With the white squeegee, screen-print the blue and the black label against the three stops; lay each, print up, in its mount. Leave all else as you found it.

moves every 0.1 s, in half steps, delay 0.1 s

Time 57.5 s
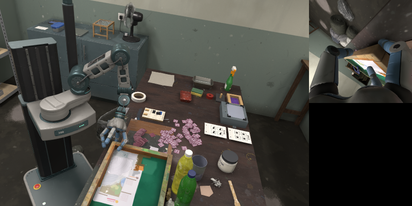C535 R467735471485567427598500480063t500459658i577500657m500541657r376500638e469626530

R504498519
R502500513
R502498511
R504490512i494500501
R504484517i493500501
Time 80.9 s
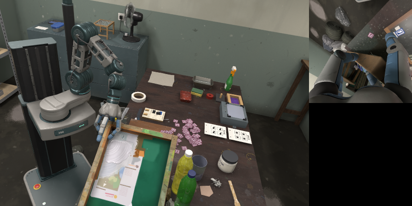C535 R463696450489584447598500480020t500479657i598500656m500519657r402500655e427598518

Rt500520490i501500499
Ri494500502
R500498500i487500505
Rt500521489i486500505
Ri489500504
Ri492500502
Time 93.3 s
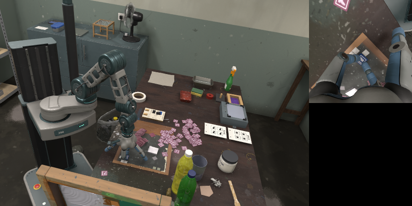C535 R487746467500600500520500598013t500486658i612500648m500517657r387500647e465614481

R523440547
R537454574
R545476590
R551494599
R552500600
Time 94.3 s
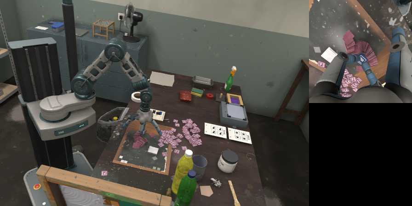C535 R509734510499600500520500598013t500486658i612500648m500517657r388500648e465612511

R550500601
R551500599
R550500601
R550498601
R550500601
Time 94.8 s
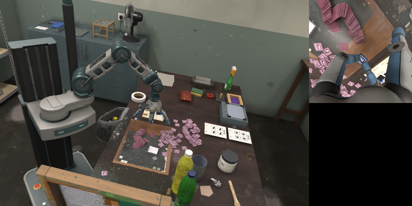C535 R523734537499600500520500598012t500486658i612500648m500517657r388500648e470620526

R551504599
R550510597
R540520579
R526534548
R512532521
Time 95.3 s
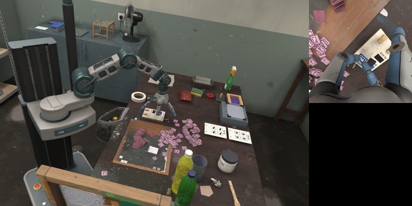C535 R534738561499600500520501598012t500486658i612500648m500517657r388500648e477634538

R505516507
hold
hold
hold
R498508497
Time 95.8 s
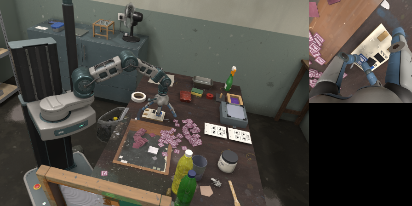C535 R535741563500600500520500598012t500486658i612500648m500517657r388500648e478638539

R497516495
R498516497
R499514498
R500512500
R500510500
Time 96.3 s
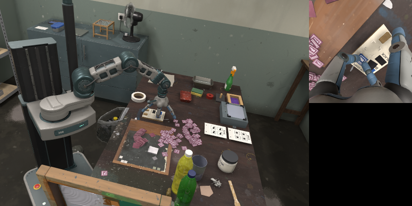C535 R535744562500600500520500598012t500486658i612500648m500517657r388500648e479639539

hold
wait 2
Ri501500499m500496498r499500500
Rt500500499i506500496m500499499r494500496
Rt500496500i510500492m500501500r490500492
Rt500495500i511500491m500502500r491500492
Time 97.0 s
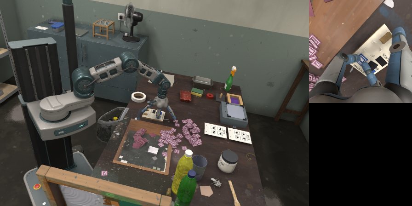C535 R535745562500600500520500598013t500486657i614500647m500517657r386500647e479640540

Ri507500494r493500494
hold
Rt500499500r498500498
hold
R500488500
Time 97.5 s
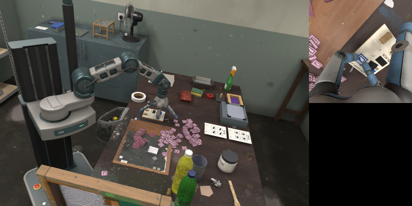C535 R535745562500600500520500598020t500481657i624500638m500519657r376500638e479640540

R500468500
R505458518500492500500
R518462548500480500500
R523482562500474500500
R519502552500480500500
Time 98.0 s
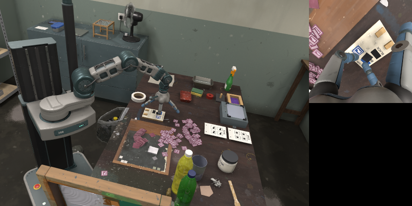C535 R538738568500600500511500599020t500481657i624500638m500519657r376500638e478639541

R510510532500488500500
R505506514
hold
hold
R500500500
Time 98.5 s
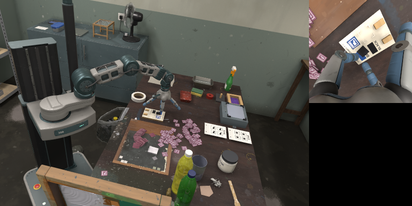C535 R540739574500600500503500600020t500481657i624500638m500519657r376500638e480647544

R500500500500498500500
hold
hold
R485516496t500499500m500501500e489490505
R474530491501498497500e485482510
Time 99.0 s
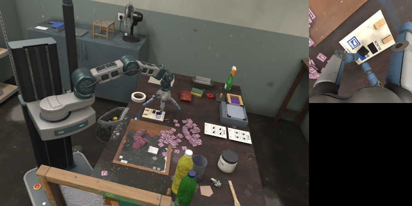C535 R540739574500600500502500600020t500481657i624500638m500519657r376500638e480647544

R479532495e493492507
R491526497500500500500
R501518497
R500506500
hold
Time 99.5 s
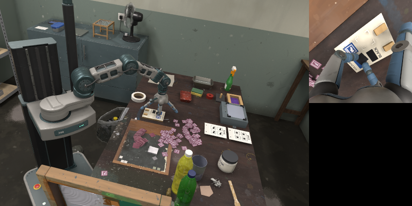C535 R536746573500600500502500600021t500480657i624500638m500520657r376500638e479646545

hold
Rt500504500m500496500
hold
Rt500505500m500495500
Rt500505500m500495500
Rt500505500m500495500
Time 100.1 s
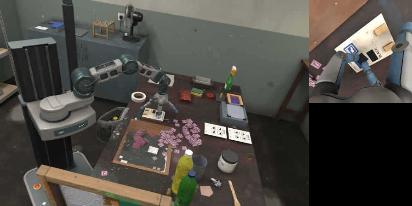C535 R536746573500600500502500600015t500482658i624500638m500517657r376500638e479646545

Rt500506500m500495500
Rt500504498m500496498r501500501
Rt500504497i497500503m500495497r503500503
Ri496500504r504500504
Ri495500504r506500505
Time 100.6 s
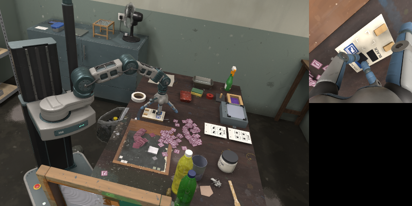C535 R536745573500600500502500600012t500484658i623500639m500515658r377500639e479646545

Ri496500503r507500505
Ri497500503r506500505
Ri494500504r506500504
hold
R499498503
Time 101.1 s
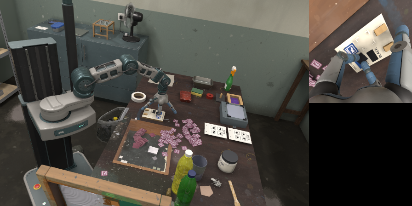C535 R536746573500600500502500600012t500483658i617500644m500515658r385500646e479646545

R498478501i497500502r501500501
R497456492
R485446464500502500500
R473454436500504500500
R464472413500504500500
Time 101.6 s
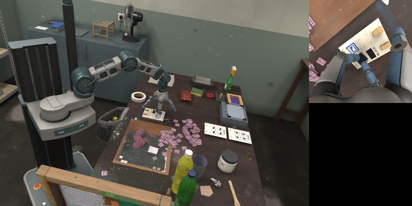C535 R535738570501600500502500600012t500484658i611500648m500515658r388500648e477639543

R459488402500504500500
R457498399498506501500
R457500399499506503500e481460455
R457502399499504503500
R455500400498504501500
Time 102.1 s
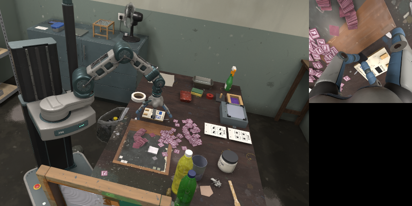C535 R524735545501600501507499600012t500484658i611500648m500515658r388500648e471622531

R457500399498506501500
R457500399498506501500
R457500399498506501500
R457500399500506500500
R457500399500506500500
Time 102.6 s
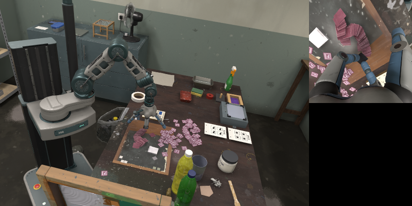C535 R513735519501600500511500599012t500484658i611500648m500515658r388500648e467614517

R457500399
R458500400499504503500
R457500399499506503500e486492444
R457500399498506501500
R456502401500506500500
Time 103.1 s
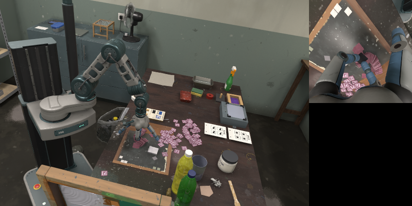C535 R502735492501600501516499599012t500484658i611500648m500515658r388500648e463609501

R459510402500506500500
R462520410498504501500
R474530440498504501500
R487536470
R495526489
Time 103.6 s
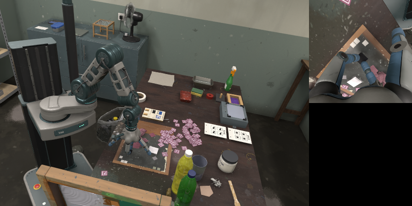C535 R492739469501600500520499598012t500484658i611500648m500515658r388500648e462610485

hold
hold
hold
hold
hold
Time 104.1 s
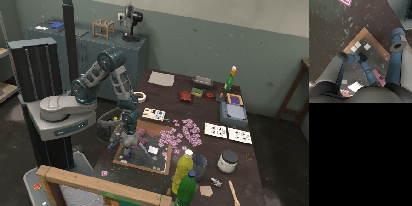C535 R491742467501600500521500598012t500484658i611500648m500515658r388500648e464612482

R491514497
R484526494501498502500
R487528495
R495522496500500500500
R499512498
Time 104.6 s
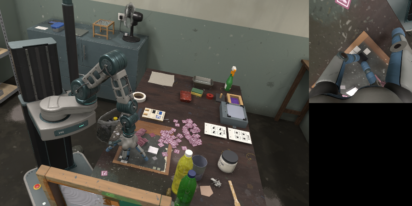C535 R489747466500600501520500598012t500484658i611500648m500515658r388500648e466614480

R500504500
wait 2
R500502500t500503498i501500499m500496497r499500499
R500500500t500501499i506500496m500499499r494500496
R501494494497500499500t500498500i510500493m500503500r489500492
R502488489496500501500t500497500i512500491m500504500r489500491
R502490482492500503500t500496500m500504500
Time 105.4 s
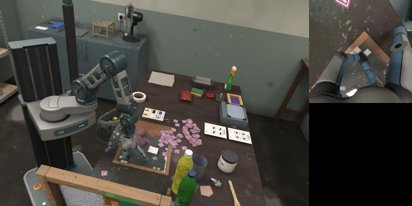C535 R489747466500600500520500598013t500484657i616500645m500516657r383500644e467614479

R502496479489500502500t500498500
R501504484
R501510494
hold
R498504501
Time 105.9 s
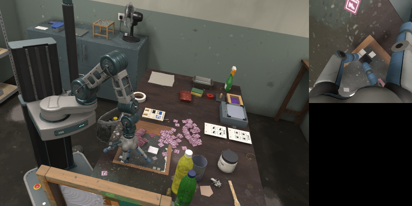C535 R489747462499600494520506598020t500480657i624500638m500520657r376500638e468615480

R493502500
R488502501
R487502502
R485502503m500502501
R485502503
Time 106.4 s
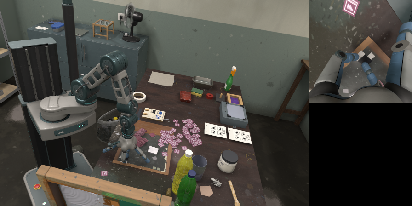C535 R488747462499600494520506598019t500480657i624500638m500518657r376500638e467614480

R485502503m500503502
R488502501
R493502497m500504502
R497502492
R496502488m500504502
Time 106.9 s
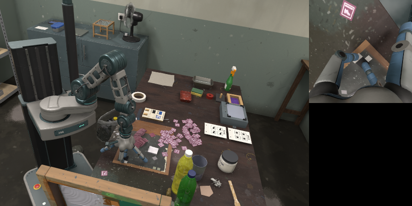C535 R485747463499600494520506598019t500480657i624500638m500518657r376500638e466614479

R494502485
R496504483
R496504483m500500501
R497506485m500499500
R498506489m500497500
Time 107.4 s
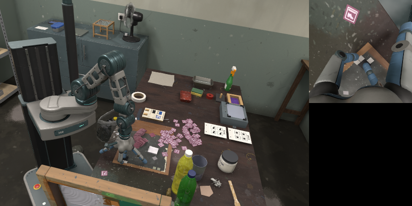C535 R484747460499600495520505598024t500480657i624500638m500523659r376500638e466614477

R497504492m500496499
R499492496
R502480499m500497499
R508476509500500500500
R520480518504500499500e490492524
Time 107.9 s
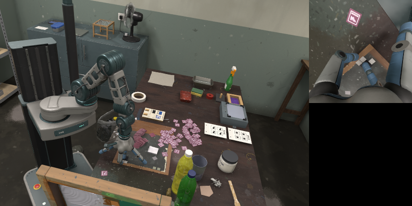C535 R484745458499600494520506598021t500480657i624500638m500520658r376500638e464612477

R530480526506500498500
R533476531506500498500
R529480524506500498500
R521486517504500499500
R511494509503500501500
